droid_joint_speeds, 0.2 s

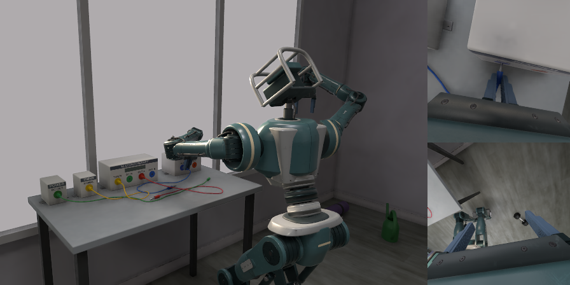R joints 164 63 -135 89 -61 115 -160, 361 -421 365, 0 0 -100, 0 -100 0, 110. L joints 79 26 -79 75 60 -82 60, 622 155 53, 36 7 -93, 20 -98 0, 11. Torso joints 274. Base. Camera -938 896 562, 85 -49 -21, -50 -87 2

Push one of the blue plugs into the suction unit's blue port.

[-0.01, -0.01, 0.00, -0.01, 0.00, -0.01, 0.00, 0.00, 0.00, -0.06, 0.00, -0.18, -0.09, 0.10, -0.05, 1.00, 0.000, 0.000, 0.000, 0.00]
